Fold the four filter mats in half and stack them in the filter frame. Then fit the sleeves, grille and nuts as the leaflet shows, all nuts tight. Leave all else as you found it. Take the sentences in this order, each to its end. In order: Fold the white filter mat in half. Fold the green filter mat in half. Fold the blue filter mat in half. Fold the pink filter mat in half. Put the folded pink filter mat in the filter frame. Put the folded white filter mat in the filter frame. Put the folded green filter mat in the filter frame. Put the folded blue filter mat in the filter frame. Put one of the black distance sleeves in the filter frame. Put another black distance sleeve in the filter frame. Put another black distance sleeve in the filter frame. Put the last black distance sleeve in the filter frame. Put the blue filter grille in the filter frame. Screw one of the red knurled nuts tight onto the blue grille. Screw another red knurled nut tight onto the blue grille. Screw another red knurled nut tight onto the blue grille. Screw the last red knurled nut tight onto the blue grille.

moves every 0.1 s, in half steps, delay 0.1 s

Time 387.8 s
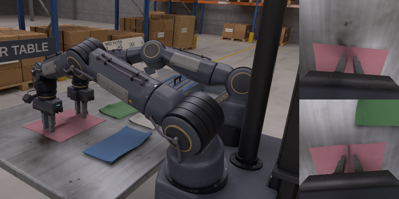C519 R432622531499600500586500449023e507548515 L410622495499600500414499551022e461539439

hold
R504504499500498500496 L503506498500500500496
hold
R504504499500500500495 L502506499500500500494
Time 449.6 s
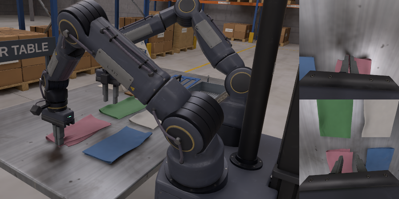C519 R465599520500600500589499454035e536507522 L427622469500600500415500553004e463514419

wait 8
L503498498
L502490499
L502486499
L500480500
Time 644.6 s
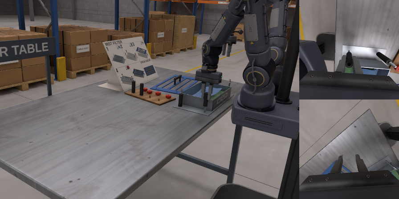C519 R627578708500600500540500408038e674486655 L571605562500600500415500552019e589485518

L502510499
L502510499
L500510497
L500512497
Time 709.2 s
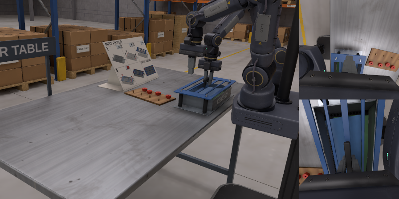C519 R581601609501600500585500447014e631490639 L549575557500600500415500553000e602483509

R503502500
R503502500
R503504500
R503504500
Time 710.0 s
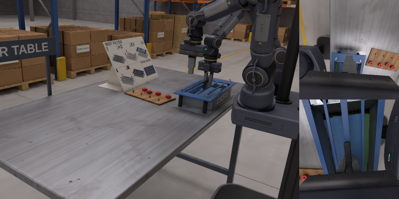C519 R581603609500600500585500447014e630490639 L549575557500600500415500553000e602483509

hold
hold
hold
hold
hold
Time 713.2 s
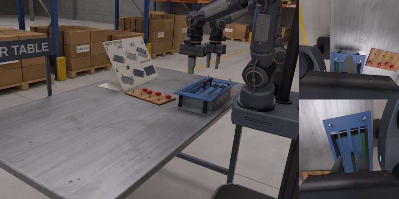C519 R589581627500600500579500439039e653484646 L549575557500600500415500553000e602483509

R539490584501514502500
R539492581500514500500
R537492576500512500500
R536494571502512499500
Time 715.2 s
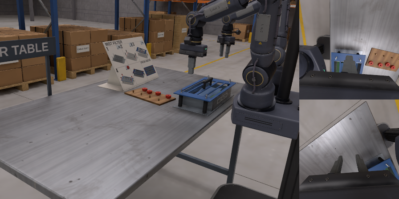C519 R621578697500600500547500412039e675484651 L549575558500600500415500553000e602483509

R521498539502508499500
R521498537502508499500
R519498534500508500500
R517498528500506500500
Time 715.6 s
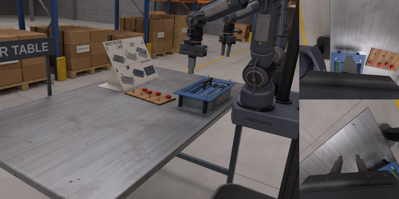C519 R625578705500600500542500409039e674485653 L549575558500600500415500553000e602483509

R511500517
hold
hold
hold
hold
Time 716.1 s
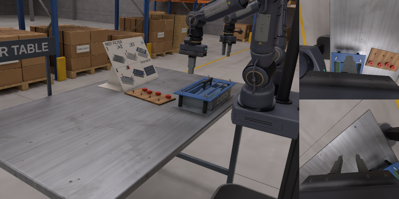C519 R627578708500600500540500408039e672486654 L549575558500600500415500553000e602483509

L494504512500500500510
L485508527
L478512540
L475516545500500500518
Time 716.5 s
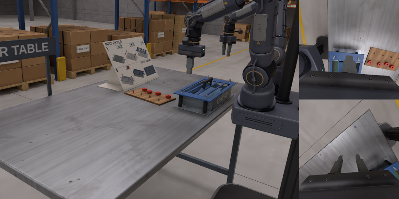C519 R627578708500600500540500408039e673486654 L547576561500600500415500553000e599483511

L473520549
L473524552500500500509
L473528557
L472532561501498502505
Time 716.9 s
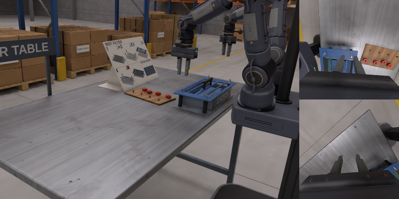C519 R627578708500600500540500408039e673486654 L541580572500600500415501553027e589484519

L473534559
L476538560500500500503
L479540557
L481544556501500502503
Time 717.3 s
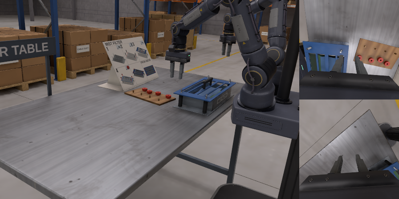C519 R627578708500600500540500408039e673486654 L536588585501600499415501553035e577488531

L483544552
L484546548501500502503
L488544543
L490540536
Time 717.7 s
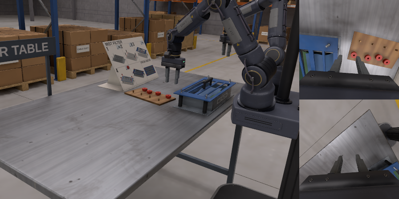C519 R627578708500600500540500408039e673486654 L532598596500600500415500552041e569493542

L492536532
L494530525
L498516514
hold
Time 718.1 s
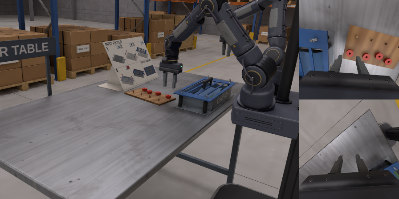C519 R627578708500600500540500408039e673486654 L530605603500600500415500552041e564498550

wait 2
L500500497
hold
L499500496
L499500496
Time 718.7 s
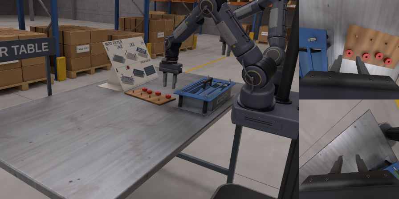C519 R627578708500600500540500408039e673486654 L530606603500600500415500552041e564499550

hold
hold
L502506499
L502514499
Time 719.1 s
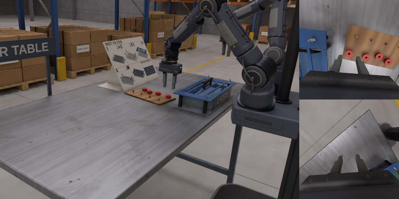C519 R627578708500600500540500408039e673486654 L530606603500600500415500552041e563499550

L502524499499498498500
L502528499
L503530500500498500500
L502530499
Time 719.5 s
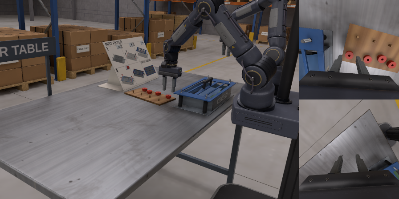C519 R627578708500600500540500408039e673486654 L530611603500600499414501552041e562501552

L502530499
L502528499
L502526499
L502518499
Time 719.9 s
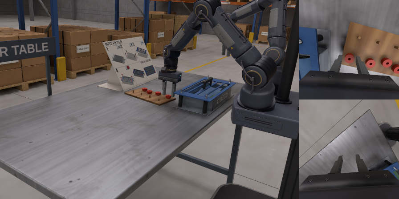C519 R627578708500600500540500408039e673486654 L530618603500600499414500551041e559504555

L502510499
hold
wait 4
L500496500
hold
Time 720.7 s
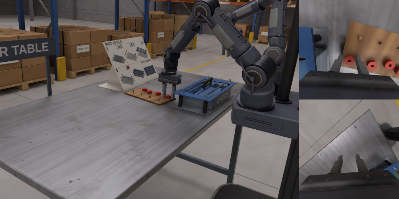C519 R627578708500600500540500408039e673486654 L530620603500600500414500551041e559505556

hold
hold
L500500497502500499460
hold
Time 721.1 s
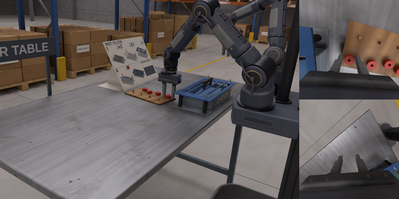C519 R627578708500600500540500408039e673486654 L530619603500600500414500551041e559505556

hold
L502498499
hold
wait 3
L502482499
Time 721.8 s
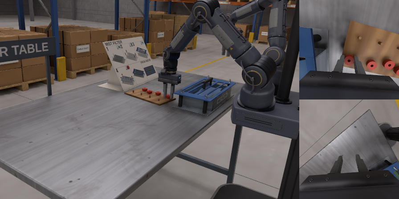C519 R627578708500600500540500408039e673486654 L530619603501600500414500551028e558505556

L503466498
L503452498498500501500
L502448496
L502440496
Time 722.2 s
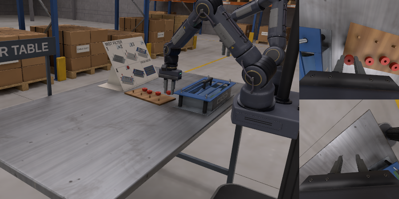C519 R627578708500600500540500408039e673486654 L530612603500600500414500551028e560502553

L505438493
L510432484
L517428474
L526436465
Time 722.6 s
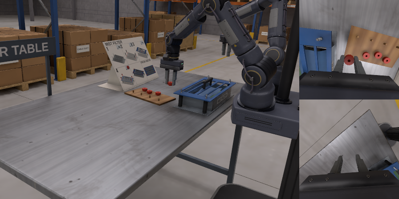C519 R627578708500600500540500408039e673486654 L532599601500600499414500551028e566497548

L529454459
L531478455500502500500
L531494452
L533502451
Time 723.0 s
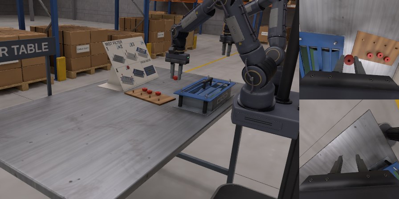C519 R627578708500600500540500408039e673486654 L537591593500600500415500552028e573490538

L533504451
L529506456
L524508463
L517504476
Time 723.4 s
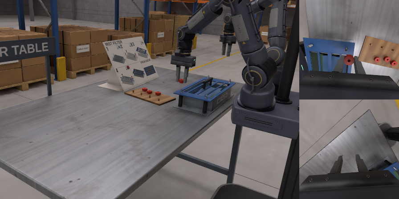C519 R627578708500600500540500408039e673486654 L544592584500600500415500552028e578487531

hold
hold
hold
L499504496
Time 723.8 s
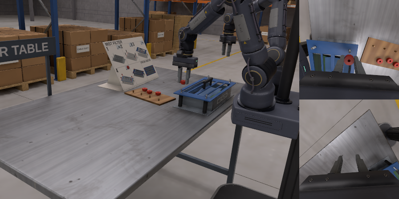C519 R627578708500600500540500408039e673486654 L545593582500600500415500552028e579487530

L497510492500502500500
L494514489
L494514489
L494512489501500502500
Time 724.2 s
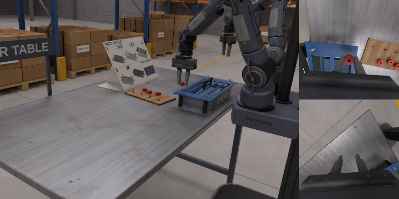C519 R627578708500600500540500408039e673486654 L544595580500600499415500553028e579487530

L495510491
hold
hold
L502500499
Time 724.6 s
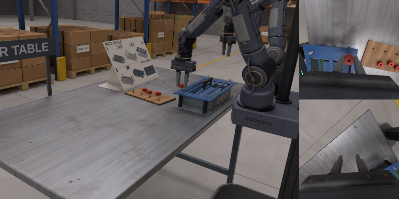C519 R627578708500600500540500408039e673486654 L543597579499600500415500553028e578488530

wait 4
L503502498
L503504498
L502504499
L502502499
L502502499
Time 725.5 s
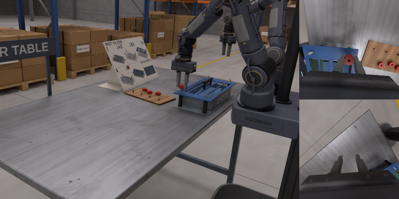C519 R627578708500600500540500408039e673486654 L543598579499600500415500553028e577488530

L502504499
L500504497
L500504497
L500504497
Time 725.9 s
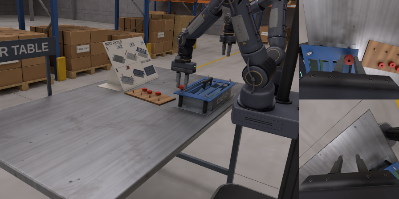C519 R627578708500600500540500408039e673486654 L543599579499600500415500553028e577488531

L500504497
L500504497
L502504499
L502504499
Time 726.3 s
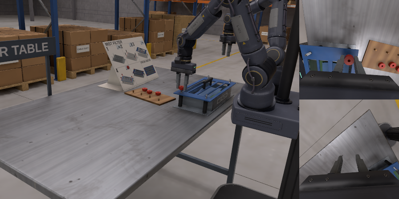C519 R627578708500600500540500408039e673486654 L543600579500600500415500553028e576488531

L502504499
L502504499
L500504497
L500504497
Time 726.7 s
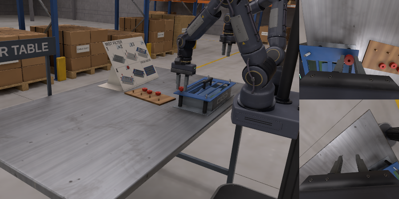C519 R627578708500600500540500408039e673486654 L543601579499600500415500553028e576489532

L502504499
L502504499
hold
hold
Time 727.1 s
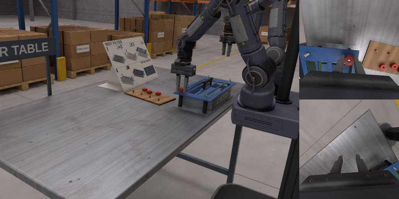C519 R627578708500600500540500408039e673486654 L543602579500600500415500553027e575489532

L502498499
hold
hold
hold
hold
hold
L502498499500500500504
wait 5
L502498499500504500500
L502498499500516500500
L502498499500528500500
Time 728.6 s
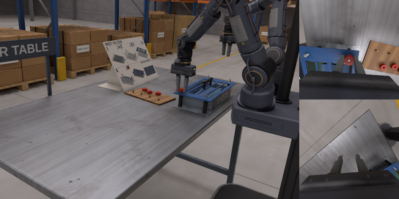C519 R627578708500600500540500408039e673486654 L543602579500600500416500554027e575489532

L502498499500532500500
L502498499500532500500
L502498499500532500500
L502498499500532500500
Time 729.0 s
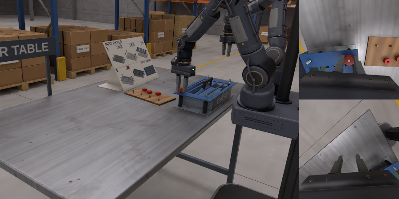C519 R627578708500600500540500408039e673486654 L543602579500600500429500570027e574490531

L503498498500532500500
L503498498500532500500
L503498498500532500500
L503498498500532500500
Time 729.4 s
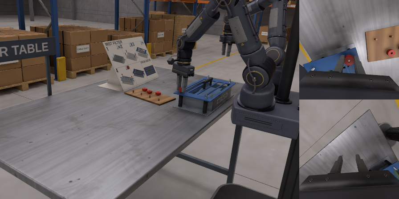C519 R627578708500600500540500408039e673486654 L543602579500600500447500585027e574490530

L502498499500532500500
L502500499500532500500
L503500498500532500500
L502498499500532500500
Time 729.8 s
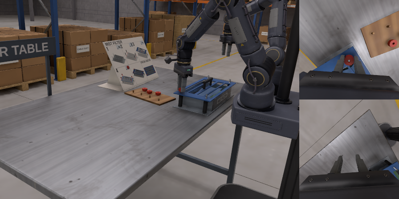C519 R627578708500600500540500408039e673486654 L543602580500600500467500595027e573491529

L502498499500532500500
L502498499500532500500
L502498499500532500500
L502498499502528499500
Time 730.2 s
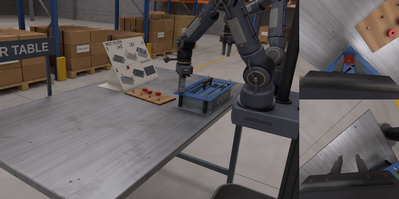C519 R627578708500600500540500408039e673486654 L543602580500600500490500600027e572491529

L502498499502518499500
hold
hold
L502498499500506500500
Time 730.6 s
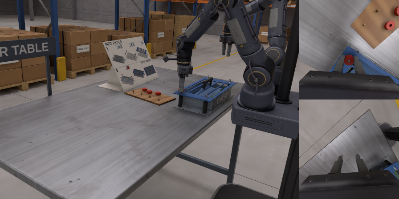C519 R627578708500600500540500408039e673486654 L543602580500600500504500600027e571492528

L502498499500530500500
L503498500500552500500
L503498500500564500500
L503498500500564500500
